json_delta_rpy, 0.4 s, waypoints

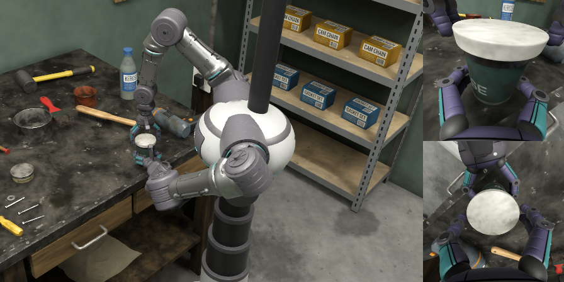R 263 -257 90, 0 0 -100, 97 23 0, 70, tips 0 -42 96, 8 39 96, -8 39 96. L 263 -256 35, 32 -92 -21, -95 -33 0, 50, tips 0 31 95, 8 -30 97, -8 -30 97. Camera 210 1005 990, -10 -81 -58, -99 6 8

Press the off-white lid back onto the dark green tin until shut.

{"right": {"position": {"x": -0.3, "y": -0.2, "z": 2.1}, "grip": 0.88, "thumb": {"thumb_x": 0.0, "thumb_y": -1.1, "thumb_z": 0.0}, "index": {"index_x": 0.0, "index_y": 2.9, "index_z": -0.1}, "middle": {"middle_x": 0.0, "middle_y": 3.6, "middle_z": -0.1}}, "left": {"position": {"x": 0.0, "y": 0.0, "z": -0.1}, "grip": 0.43, "thumb": {"thumb_x": 0.0, "thumb_y": -37.9, "thumb_z": -14.7}, "index": {"index_x": 0.0, "index_y": 33.0, "index_z": -10.9}, "middle": {"middle_x": 0.0, "middle_y": 32.9, "middle_z": -11.9}}}
